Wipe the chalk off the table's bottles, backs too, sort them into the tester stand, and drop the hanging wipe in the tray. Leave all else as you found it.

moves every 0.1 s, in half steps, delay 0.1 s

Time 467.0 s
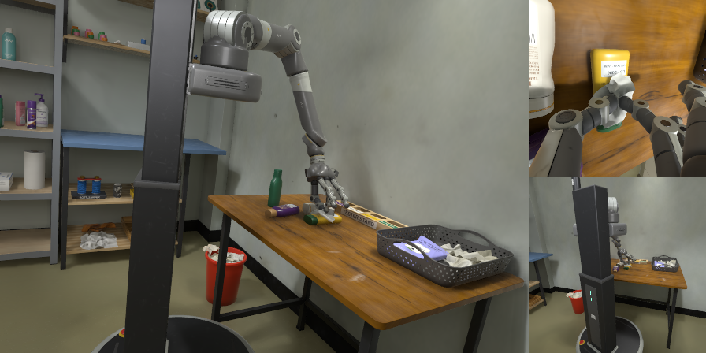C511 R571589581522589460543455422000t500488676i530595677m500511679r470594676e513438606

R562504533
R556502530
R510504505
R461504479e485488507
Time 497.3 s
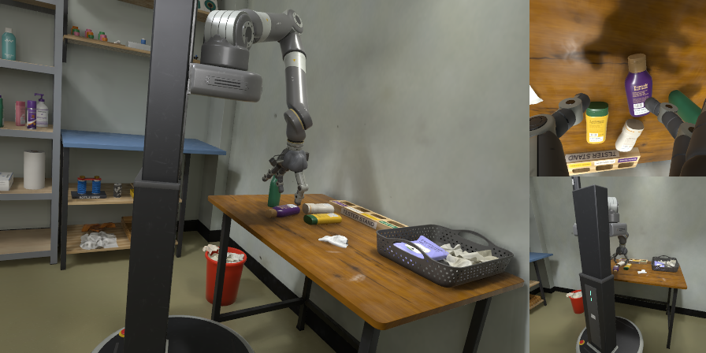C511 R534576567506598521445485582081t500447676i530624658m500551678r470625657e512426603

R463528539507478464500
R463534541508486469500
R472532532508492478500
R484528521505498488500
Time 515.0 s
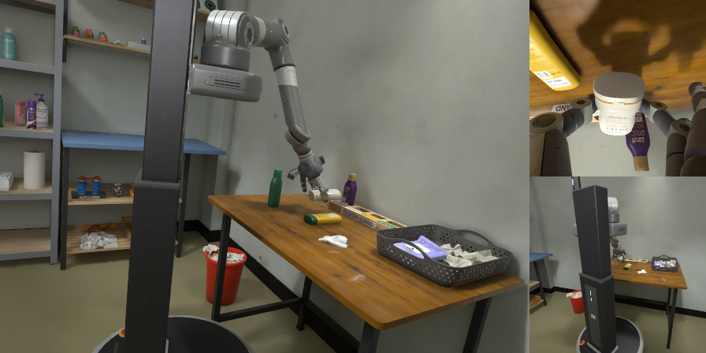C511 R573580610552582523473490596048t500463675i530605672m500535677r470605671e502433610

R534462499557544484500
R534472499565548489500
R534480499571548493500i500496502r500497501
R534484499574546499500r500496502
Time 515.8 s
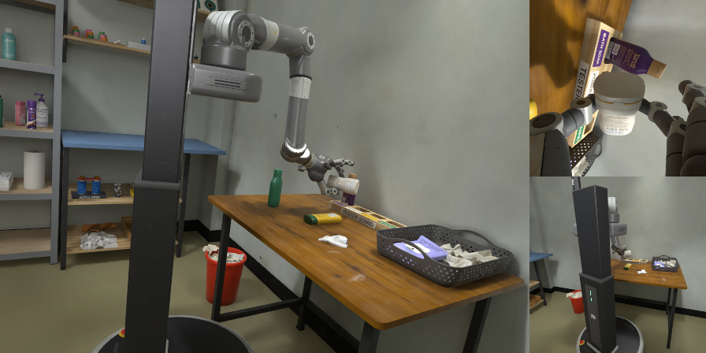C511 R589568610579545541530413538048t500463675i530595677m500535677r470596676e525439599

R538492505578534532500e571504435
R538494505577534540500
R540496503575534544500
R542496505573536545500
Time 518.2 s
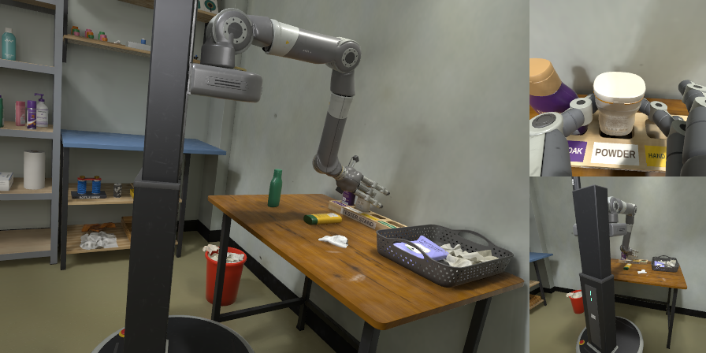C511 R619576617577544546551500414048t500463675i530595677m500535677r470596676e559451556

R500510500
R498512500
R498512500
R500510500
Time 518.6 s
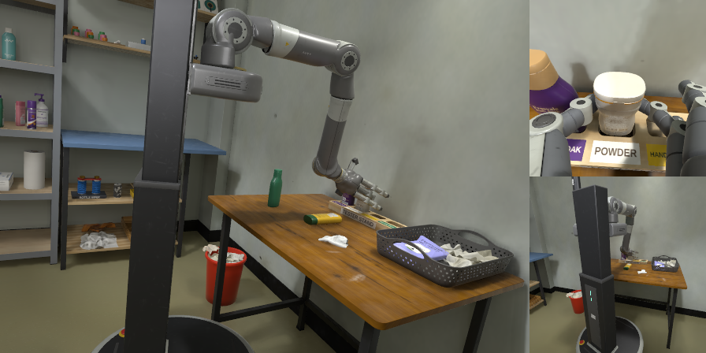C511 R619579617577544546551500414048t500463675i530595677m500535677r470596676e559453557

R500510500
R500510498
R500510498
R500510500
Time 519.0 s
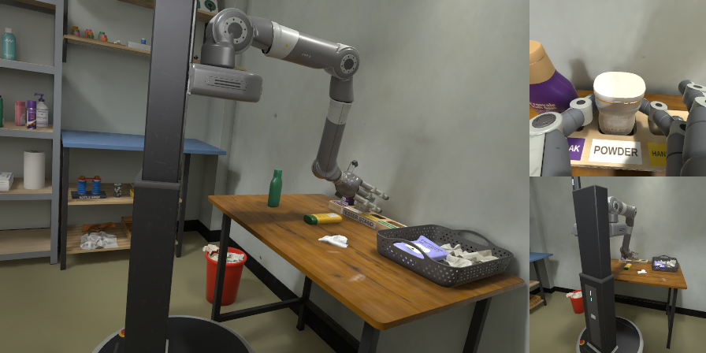C511 R619581617577544546551500414048t500463675i530595677m500535677r470596676e559456557

R498508500
R500500500
hold
hold
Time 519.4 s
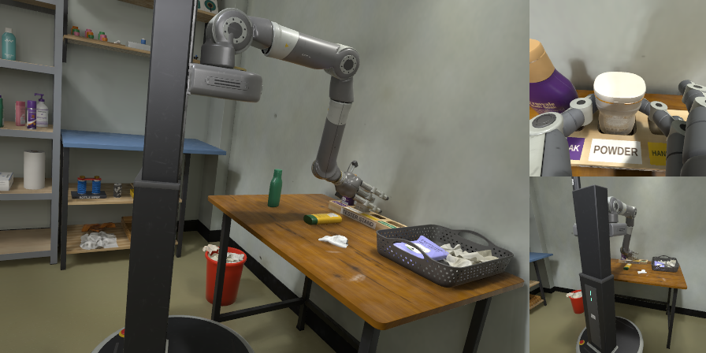C511 R619581617577544546551500414048t500463675i530595677m500535677r470596676e559456556

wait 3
Rt500512497m500482495r500499500
Rt500502500m500497500r500499500
R500500500t500499500m500501500r500501500
Rt500497500m500502500r500501500
Rt500496500m500502500
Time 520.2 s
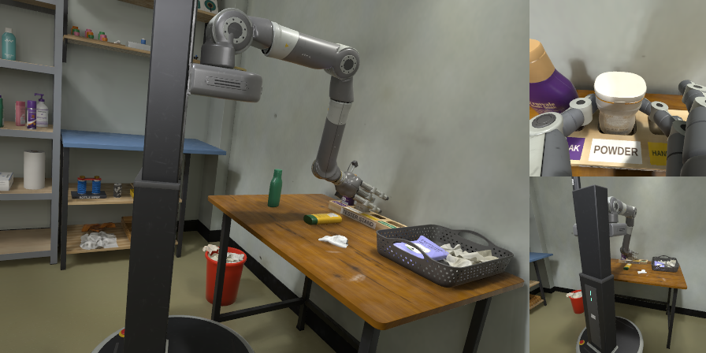C511 R619581617577544546551500414052t500462676i530595677m500537678r470596676e559456557

Rm500502500
hold
Ri500514493r500513493
Rt500499500i500519490m500501500r500517490
Rt500499500i500517490m500501500r500516490
R498498498i500512491r500514490
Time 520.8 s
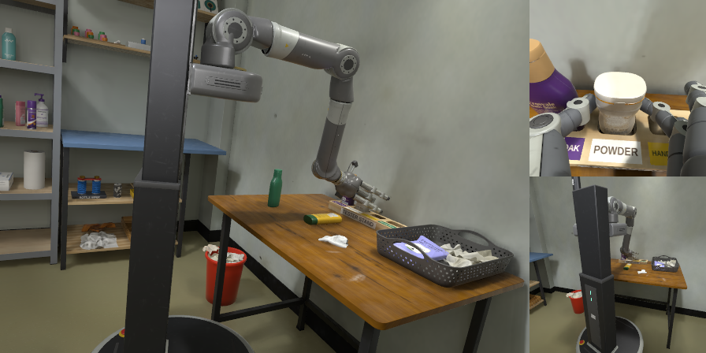C511 R619581617577544546551500414057t500459676i530606671m500539678r470606671e559456557

R492496495i500509493r500513490
R487492491i500511491r500510492
R475486484r500506495
R463474479500500498500
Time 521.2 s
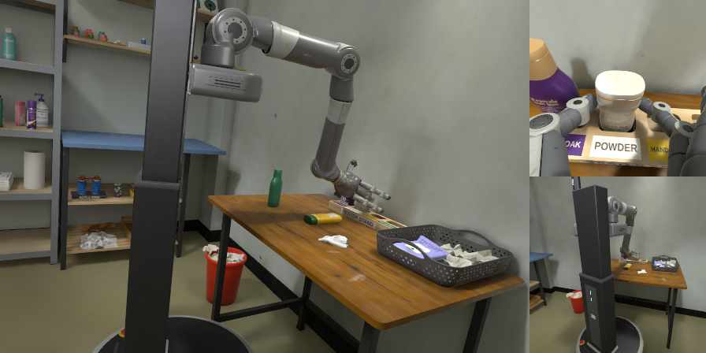C511 R618580616577544546551500414058t500458676i530619661m500540678r470622660e559455556

R454456473496498496500
R450440468487492491500i500501499r500501499
R450422466473484484500e487414511
R450410466460478477500e472396530
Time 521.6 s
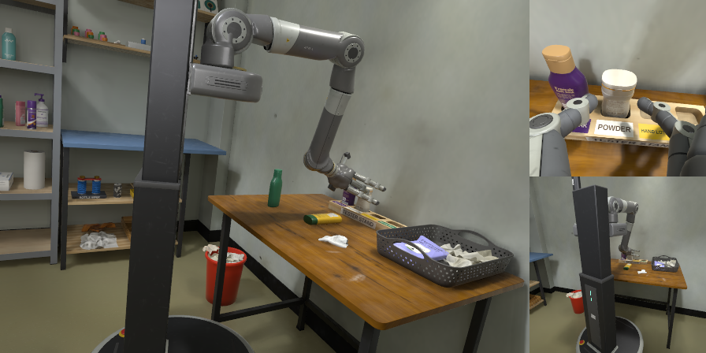C511 R609573611578544545552496415058t500458676i530624658m500540678r470624658e560445553

R452402468444470468500e454386547
R454404469432464465500
R454412467424462464500
R454424465422462468500
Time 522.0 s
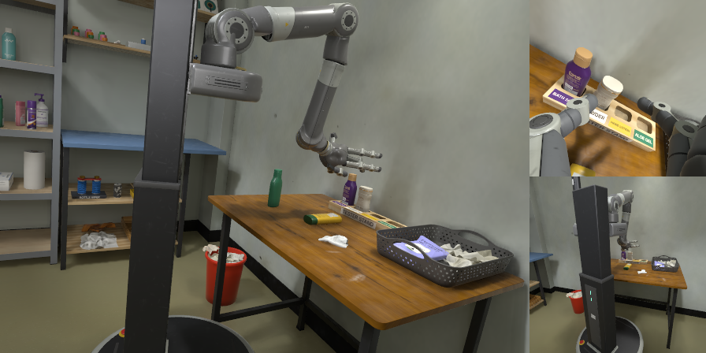C511 R597550602577546545564451441058t500458676i530624657m500540678r470625657e550421562

R454438467422460472500
R454456467422458476500
R454474465421456478500
R454494465423454482500
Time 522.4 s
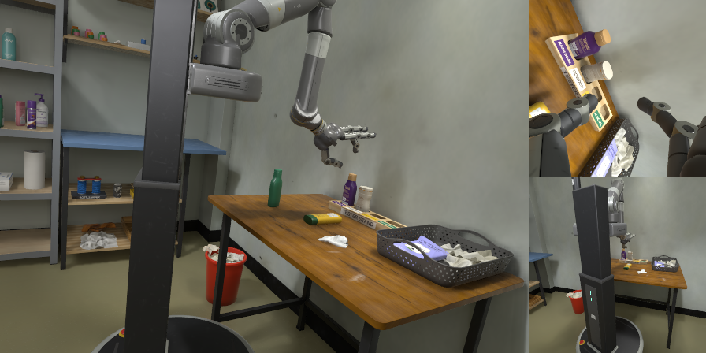C511 R586537594574554539559419501058t500458676i530624657m500540678r470625657e532400572

R454514467425450486500e432484547
R456534465428446491500e446506552
R456556465432442495500
R460574467436440497500
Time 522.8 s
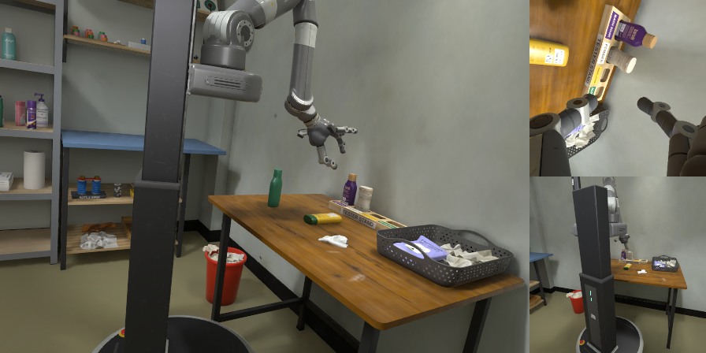C511 R576540586566567533536433565058t500458676i530624657m500540678r470625657e518397582

R462590469440438500500
R464602471446436502500
R470610474450436502500
R478610478456440503500e486610555
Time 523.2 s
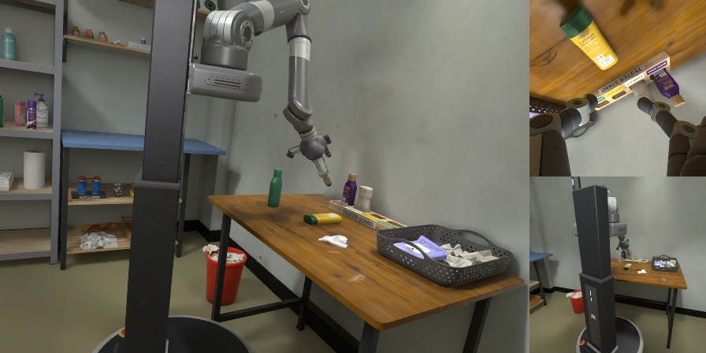C511 R567560579552581527494472596058t500458676i530624657m500540678r470625657e515413596

R483598485466450503500e485602543
R487580489476464504500e488582529
R494554494486480503500
R498532496492490501500
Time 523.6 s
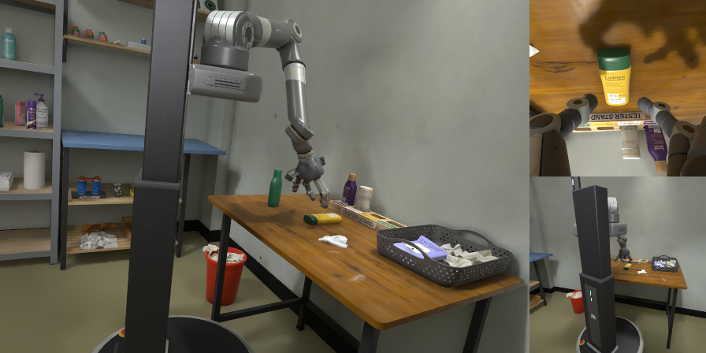C511 R563582576541589522457497590058t500458676i530624657m500540678r470625657e513435606

R498514500
hold
hold
hold
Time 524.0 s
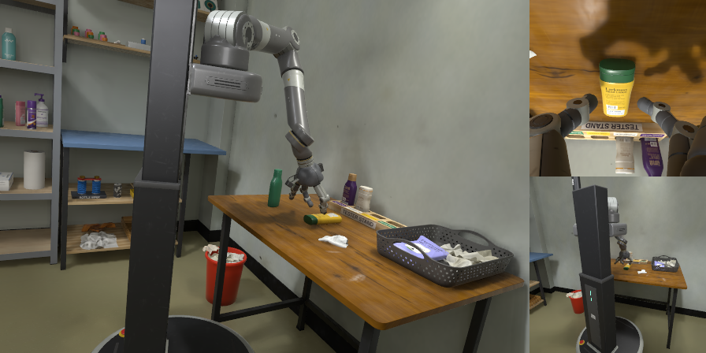C511 R562586575539590521453500588058t500458676i530624657m500540678r470625657e512440607

R500502500t500493500m500507500
R502506500t500492500m500508500
R506512500
R510518503
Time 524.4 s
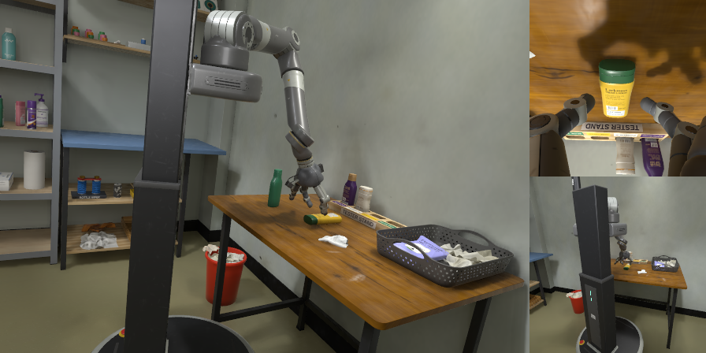C511 R563587575539590521453500588069t500453676i530624657m500545678r470625657e512440607

R512522505500498500500
R512526505
R514532505
R516536505
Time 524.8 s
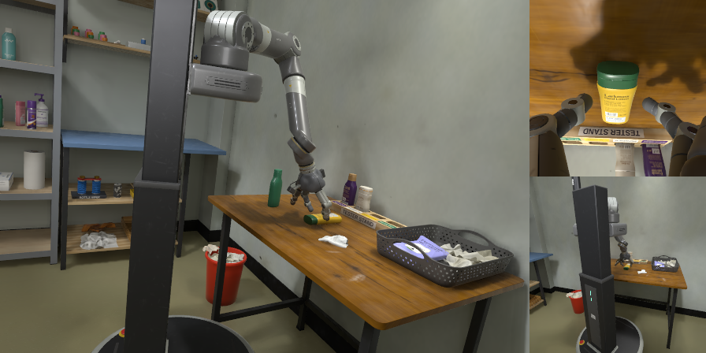C511 R565592576539590521452500588073t500451676i530624657m500547678r470625657e514445606

R514528505
R508518505
R502508502
hold
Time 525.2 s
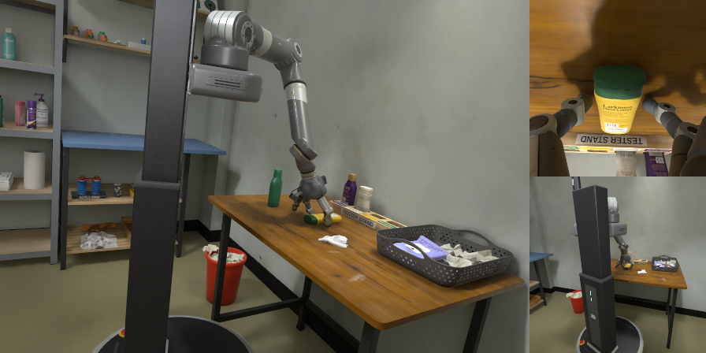C511 R568598578539590521452500588073t500451676i530624657m500547678r470625657e516450606

R500500500
hold
Rt500504500m500496500
Rt500505500m500495500
hold
Rt500505500m500495500
Rt500505500m500495500
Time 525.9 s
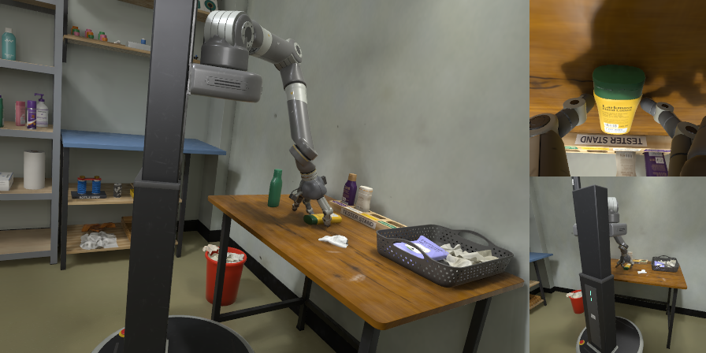C511 R568598578539590521452500588067t500454676i530624657m500544678r470625657e516451606

Rt500505500m500495500
Rt500505500m500495500
Rt500505500m500495500
Rt500501500m500499500
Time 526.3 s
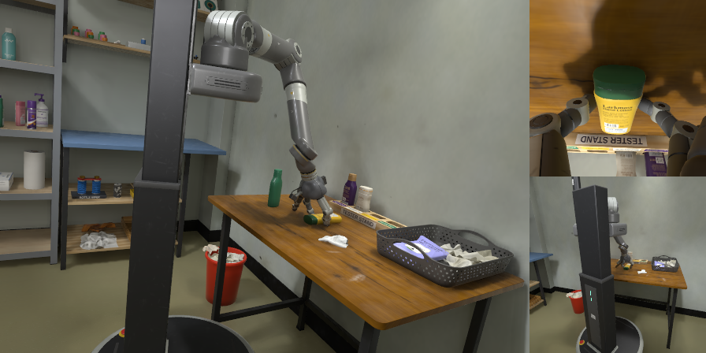C511 R568598578539590521452500588056t500459676i530624657m500539678r470625657e516451606

Rt500507499i500497503m500488498r500497503
Rt500514497i500493506m500477494r500493506
Rt500520495i500493506m500470491r500493506
R502498500i500492506r500492506
R502486502t500522495i500492506m500472492r500492506
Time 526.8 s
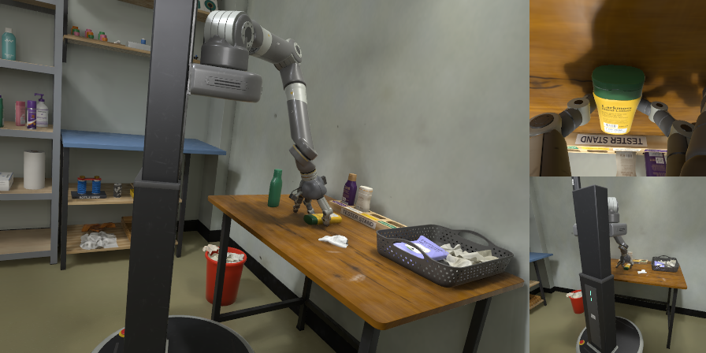C511 R568598578539590521452500588053t500459676i530619662m500536677r470619662e516451606

R506468500502502500500i500492506r500492506
R514444501506506498500i500492505r500492505
R520426503512512495500i500492505m500471491r500492505e507436488
R528418506523526494500t500520495i500492505r500492505e516432479
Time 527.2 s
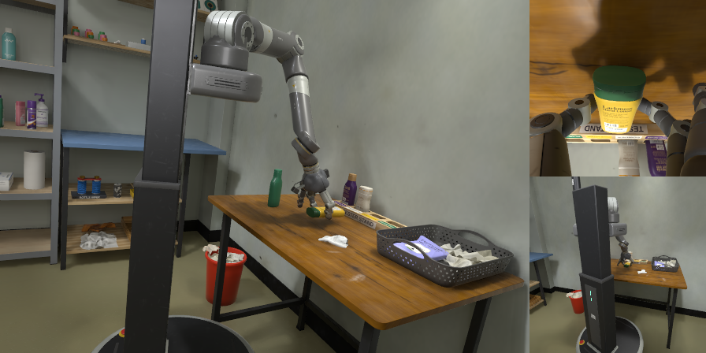C511 R569591578540589522454499589052t500461676i530610668m500536678r470610668e516444605

R534418506535538493500i500492505r500492505e530428468
R537428509547548493500e550444452
R540440507554556496500
R540452507560558500500
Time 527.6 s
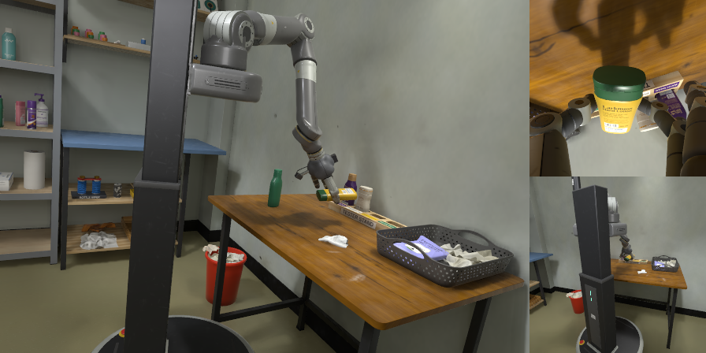C511 R578572580554578532485472595052t500460676i530600674m500536678r470601674e523429598

R539458509566558503500
R541464509568554505500
R543470511570550507500e575508413
R545476511573548511500e571516409
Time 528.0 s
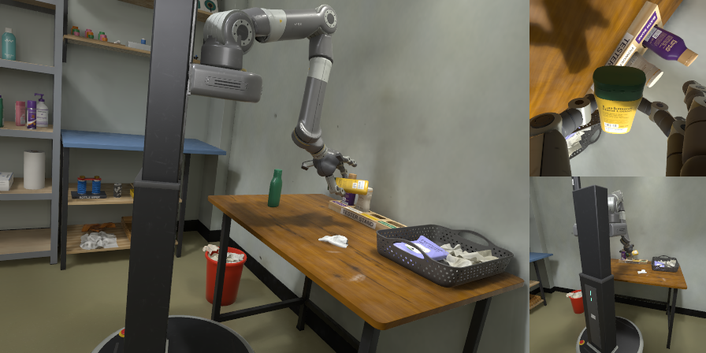C511 R587562582568562540524430567052t500460676i530600675m500536678r470600675e539424580

R545482511575546516500e567520405
R549486514577544522500
R549490514576544526500
R551496514574542532500
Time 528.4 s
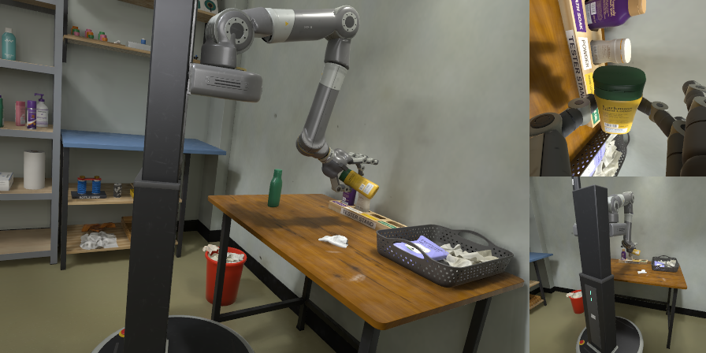C511 R598558585576547544550414506052t500460676i530600675m500536678r470600675e554427560

R553502518573540537500
R555506518575540542500e526520420
R557512518573538541500e522528425
R561522521569536539500e519540433
